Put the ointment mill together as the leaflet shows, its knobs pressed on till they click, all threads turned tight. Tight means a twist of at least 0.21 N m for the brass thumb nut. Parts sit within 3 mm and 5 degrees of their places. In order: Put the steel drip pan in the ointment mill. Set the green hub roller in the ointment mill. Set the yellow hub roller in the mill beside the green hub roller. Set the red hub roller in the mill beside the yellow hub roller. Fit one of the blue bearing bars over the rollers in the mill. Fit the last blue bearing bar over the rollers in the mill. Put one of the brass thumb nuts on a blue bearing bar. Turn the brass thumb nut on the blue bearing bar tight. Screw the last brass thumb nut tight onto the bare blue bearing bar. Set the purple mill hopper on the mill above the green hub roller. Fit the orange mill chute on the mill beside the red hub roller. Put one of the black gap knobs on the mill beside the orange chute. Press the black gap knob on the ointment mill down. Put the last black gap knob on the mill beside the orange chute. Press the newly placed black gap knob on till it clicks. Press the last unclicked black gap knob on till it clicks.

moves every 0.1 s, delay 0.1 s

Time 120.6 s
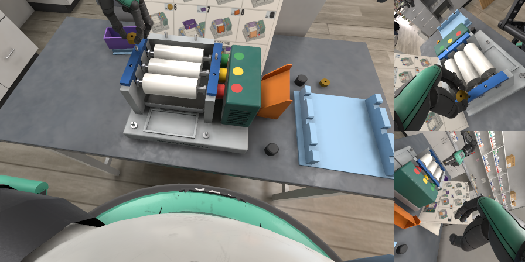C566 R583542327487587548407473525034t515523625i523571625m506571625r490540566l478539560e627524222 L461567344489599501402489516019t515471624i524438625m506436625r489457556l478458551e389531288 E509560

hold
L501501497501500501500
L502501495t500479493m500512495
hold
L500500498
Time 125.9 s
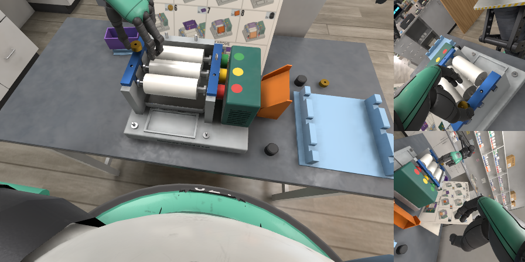C566 R583542327487587548407473525034t515523625i523571625m506571625r490540566l478539560e627524222 L467572341500600500412500548063t520494625i524416626m506416625r490460566l479461559e394535293 E509560

L521499505t493499499
L522499494t494495500
L516499483t497493500
L506499478t501492500
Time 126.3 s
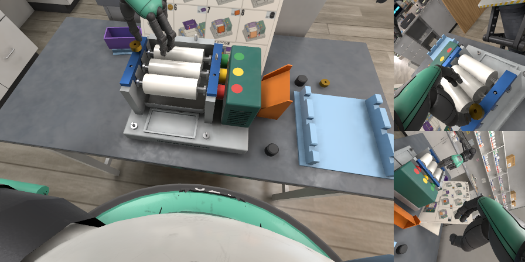C566 R583542327487587548407473525034t515523625i523571625m506571625r490540566l478539560e627524221 L474571339500600500413500548063t510493624i524416626m506416625r490460566l479461559e397535295 E509560

L493500480t503495500
L484500485t506497501
L479500495t508500501
L479501506t506503501
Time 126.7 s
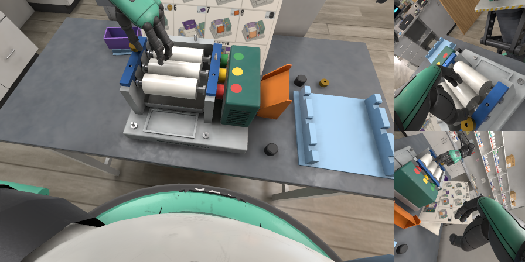C566 R583542327487587548407473525034t515523625i523571625m506571625r490540566l478539560e627524222 L469571334500600501413500549054t513484624i524416626m506416625r490460566l479461559e392535290 E509560

L486501516t504506501
L495501522t501508501
L507500521t498508500
L516501516t494507500
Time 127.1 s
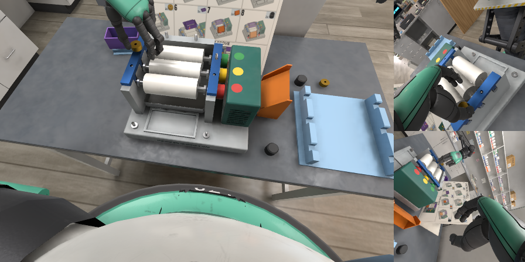C566 R583542327487587548407473525034t515523625i523571625m506571625r490540566l478539560e627524222 L466571341500600500412500548062t522492625i524416626m506416625r490460566l479461559e394535293 E509560

L522500505t492502500e512497512
L522500494t491496500e507498507
L516499484500500500500t494491500
L506500478t499489500
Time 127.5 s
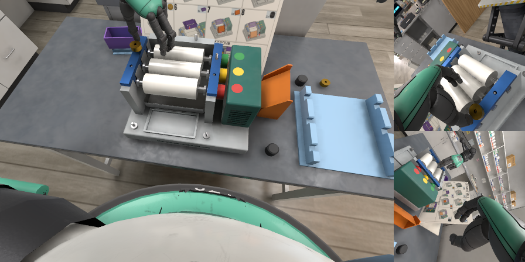C566 R583542327487587548407473525034t515523625i523571625m506571625r490540566l478539560e627524221 L474571339500600500412500548068t509498624i524416626m506416625r490460566l479461559e397535295 E509560

L494499479t504489500
L484500484t507493501
L479501495t509498501
L480500506t506501501
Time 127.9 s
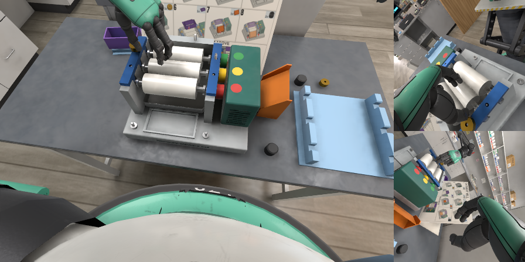C566 R583542327487587548407473525034t515523625i523571625m506571625r490540566l478539560e627524222 L469571334500600500412500548053t513483624i524416626m506416625r490460566l479461559e392534290 E509560

L487500516t504505500
L495501522t501507500
L507501521t498507500
L516501516t494506500
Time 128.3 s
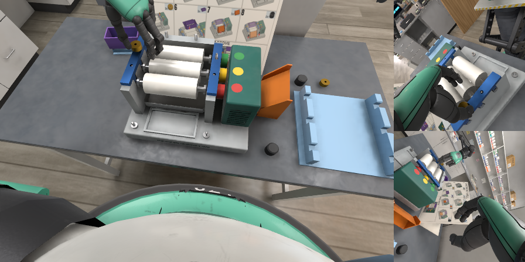C566 R583542327487587548407473525034t515523625i523571625m506571625r490540566l478539560e627524222 L466571341500600500412500548060t523491624i524416626m506416625r490460566l479461559e394535293 E509560

L522501505t491502500
L522501494t491496500e507499506
L516500484t494492500e499499499
L506500478t499491500e491498492
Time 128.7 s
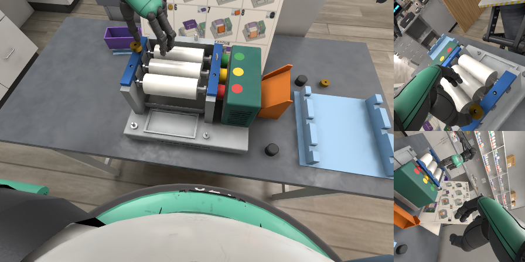C566 R583542327487587548407473525034t515523625i523571625m506571625r490540566l478539560e627524221 L473571340499600500412499548065t510496624i524416626m506416625r490460566l479461559e397535295 E509560

L494501479t503492501
L485500484t506496501
L479501495t507499501
L479500506t506502501
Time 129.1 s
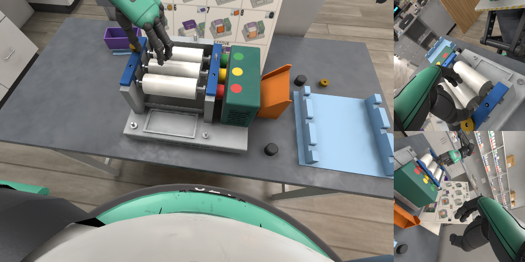C566 R583542327487587548407473525034t515523625i523571625m506571625r490540566l478539560e627524222 L469571334500600500412500548054t513484624i524416626m506416625r490460566l479461559e392534290 E509560

L487500516t504505500
L496501522t501507500
L507501521t497508500
L516501516t493507500
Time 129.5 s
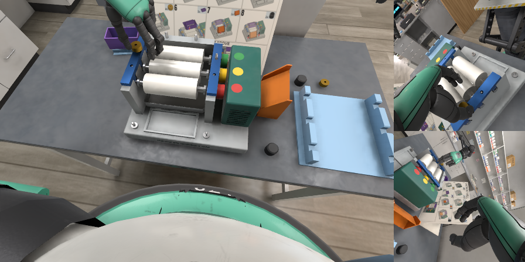C566 R583542327487587548407473525034t515523625i523571625m506571625r490540566l478539560e627524222 L466571341500600500412500548060t522491624i524416626m506416625r490460566l479461559e394535293 E509560

L522501505t491503500
L522501495t491497500
L515501484t494493500
L506501478t498491500
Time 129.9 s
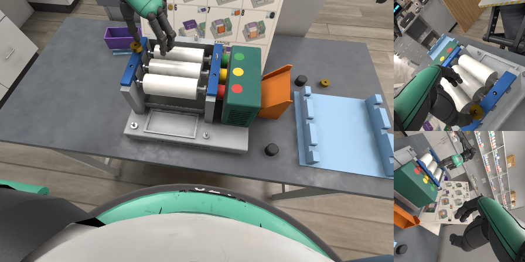C566 R583542327487587548407473525034t515523625i523571625m506571625r490540566l478539560e627524221 L473571340499600500412499548066t510497624i524416626m506416625r490460566l479461559e397535295 E509560

L494500479t503492500e487497488
L485500485t508494501e485495486
L479500495t510497501
L479501506t507501501
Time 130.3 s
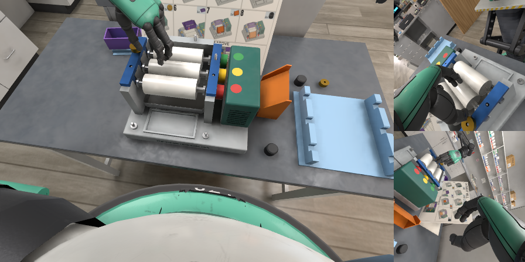C566 R583542327487587548407473525034t515523625i523571625m506571625r490540566l478539560e627524222 L469571334500600500412500548054t513484624i524416626m506416625r490460566l479461559e392534291 E509560

L485500517t505504501
L492501522t502507501
L497500516t499506500
Lt495506500
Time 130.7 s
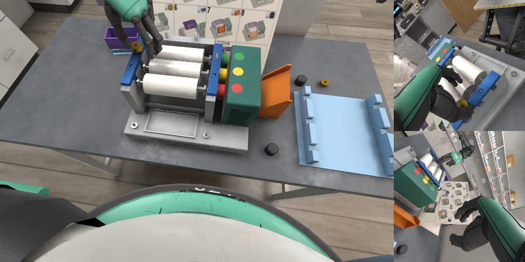C566 R583542327487587548407473525034t515523625i523571625m506571625r490540566l478539560e627524222 L465571340500600500412500548059t519489625i524416626m506416625r490460566l479461559e393534292 E509560

Lt496502500
hold
L502499500t499499500
L510500504
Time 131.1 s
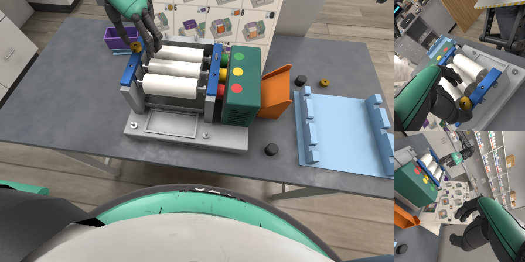C566 R583542327487587548407473525034t515523625i523571625m506571625r490540566l478539560e627524222 L465571341500600500412500548061t515492625i524416626m506416625r490460566l479461559e393535292 E509560

L518500507
L522500502
L521500493t499496500
L515500483t500494500
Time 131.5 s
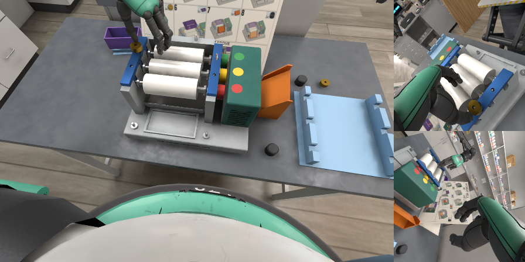C566 R583542327487587548407473525034t515523625i523571625m506571625r490540566l478539560e627524221 L473571341500600500412500548065t513495624i524416626m506416625r490460566l479461559e397535295 E509560

L506501478t502492500
L493501479
L483501484t507495500
L477500494t503500500e486495486
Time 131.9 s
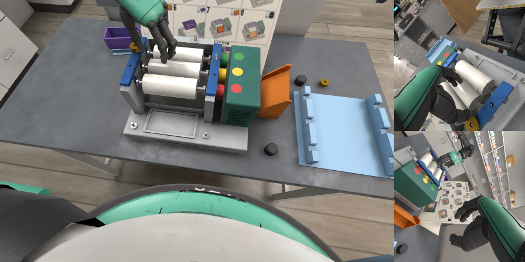C566 R583542327487587548407473525034t515523625i523571625m506571625r490540566l478539560e627524222 L471571334500600500412500548057t515487624i524416626m506416625r490460566l479461559e393535291 E509560

L477500505t501503500e491495491
L485499516e501497502
L495500522t499502500
L500500517
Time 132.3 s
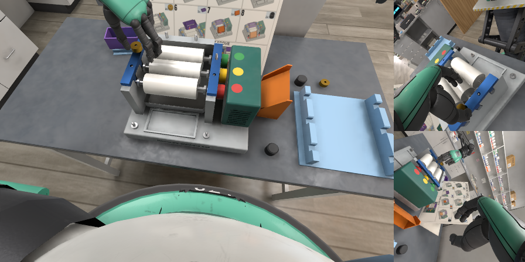C566 R583542327487587548407473525034t515523625i523571625m506571625r490540566l478539560e627524222 L465571339500600500412500548059t516490624i524416626m506416625r490460566l479461559e392534291 E509560

Lt499501500
hold
hold
L509500503
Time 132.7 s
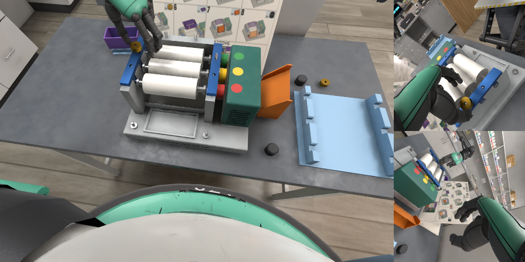C566 R583542327487587548407473525034t515523625i523571625m506571625r490540566l478539560e627524222 L465571341500600500412500548060t515491624i524416626m506416625r490460566l479461559e393534292 E509560

L519500506
L523500502
L521500493t499496500
L514500484t499493501
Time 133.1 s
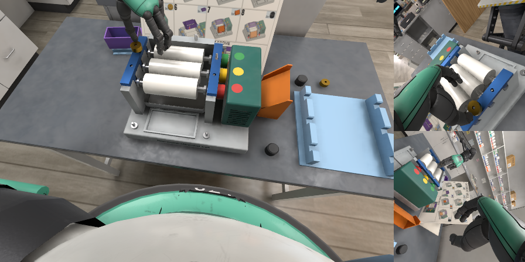C566 R583542327487587548407473525034t515523625i523571625m506571625r490540566l478539560e627524221 L472571341499600500412500548066t514496624i524416626m506416625r490460566l479461559e397535295 E509560

L505501479t501492501
L493501480t504492501
L485501484t509493501
L479500493t515495501
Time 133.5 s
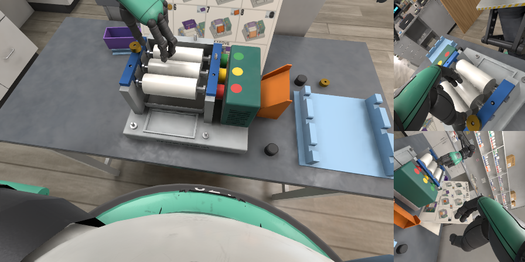C566 R583542327487587548407473525034t515523625i523571625m506571625r490540566l478539560e627524221 L472571335500600501413500549056t503486623i524416626m506416625r490460566l479461559e393535292 E509560

L478501502t518500501
L481501513t519506501
L487502520t509511501e505497506
L494501517t502511501
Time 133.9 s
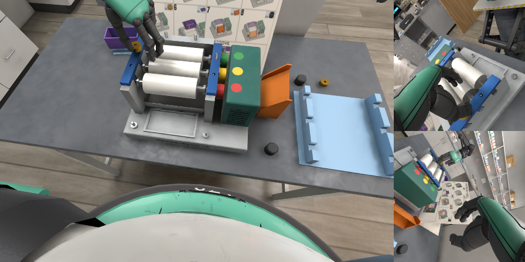C566 R583542327487587548407473525034t515523625i523571625m506571625r490540566l478539560e627524222 L465571339500600500412500548055t523486624i524416626m506416625r490460566l479461559e393535292 E509560

Lt496506500
Lt493502500
Lt493500500
hold
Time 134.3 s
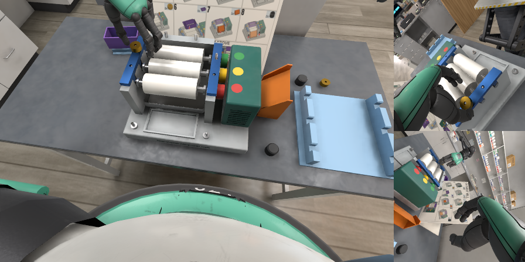C566 R583542327487587548407473525034t515523625i523571625m506571625r490540566l478539560e627524222 L465571341500600500412500548061t517491625i524416626m506416625r490460566l479461559e393534292 E509560

hold
hold
L500500501
hold
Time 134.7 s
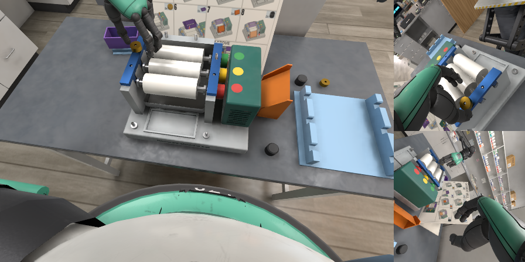C566 R583542327487587548407473525034t515523625i523571625m506571625r490540566l478539560e627524221 L465571341500600500412500548060t515491625i524416626m506416625r490460566l479461559e393534292 E509560

hold
hold
L497502502500489500500
L494503503500478500500t500489499i500505500m500506499r500499499l500500499
L491504504500472500500t500499500i500502500m500502500r500499500l500500501
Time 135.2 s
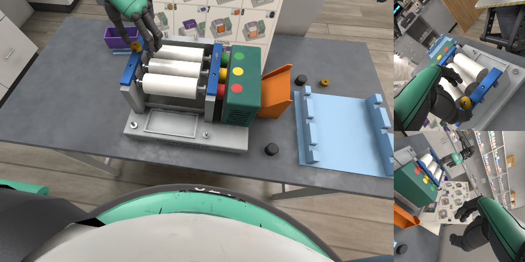C566 R583542327487587548407473525034t515523625i523571625m506571625r490540566l478539560e627524221 L464572342500600500408500539060t515491625i524416626m506416625r490460566l479461559e390534289 E509560

L491503504500471500500t500496500i500505500m500505500r500500501
L494502502500471500500t500494500i500504500m500503500r499500500l501500500
L498501501500471500500t501480497i499510499m500509498r500500497l501500497
L500500500500470500500t500499500i500502500m500502500r499500500l500500499
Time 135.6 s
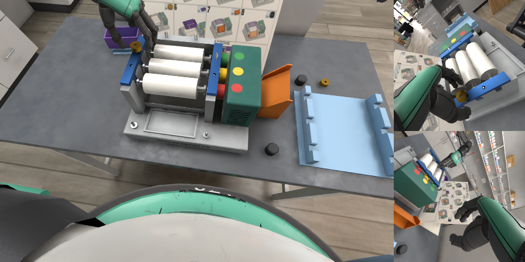C566 R583542327487587548407473525034t515523625i523571625m506571625r490540566l478539560e627524222 L461573343500600500400500500046t515482624i524422626m506422625r490460566l479461560e384533281 E509560

L500500500500470501500t500504500m500501501r500500501l500500501
L500500499500471501500t499509501m500498501
L500500500500471500500t500503500i501500500m500501500
L500500500500470500500i500501500m500501500
